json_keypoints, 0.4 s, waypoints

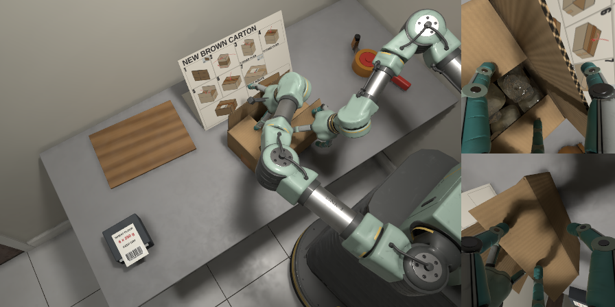R 480 -3 193, 47 -2 -88, -41 88 -24, 103, tips 0 -60 147, 52 30 147, -50 30 146. L 649 26 162, 40 -2 -91, 91 -3 40, 142, tips 0 82 147, 71 -41 147, -70 -42 147. Base. Camera 248 560 1252, 29 -27 -92, -68 -73 0
{"right": {"points": [423.3, -0.6, 298.8, 505.1, -57.0, 207.6, 454.9, 51.3, 178.5], "thumb": [0.0, -60.2, 146.5], "index": [51.7, 29.5, 146.5], "middle": [-50.3, 29.8, 146.4]}, "left": {"points": [600.5, 28.6, 271.8, 723.0, 23.8, 194.7, 574.8, 29.1, 129.2], "thumb": [0.0, 82.2, 146.9], "index": [71.2, -41.3, 146.9], "middle": [-70.3, -41.6, 146.8]}, "base": [0.0, 0.0, 0.000]}

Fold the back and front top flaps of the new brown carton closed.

{"right": {"points": [454.8, -3.6, 256.0, 536.3, -59.9, 164.1, 484.4, 49.6, 135.4], "thumb": [0.0, -59.6, 146.7], "index": [52.0, 29.6, 146.5], "middle": [-52.0, 29.7, 146.6]}, "left": {"points": [608.8, 30.8, 271.2, 726.4, 26.3, 186.8, 574.6, 31.9, 130.5], "thumb": [0.0, 82.2, 145.9], "index": [68.5, -41.9, 147.3], "middle": [-69.0, -41.9, 147.0]}, "base": [0.1, 0.1, 0.001]}
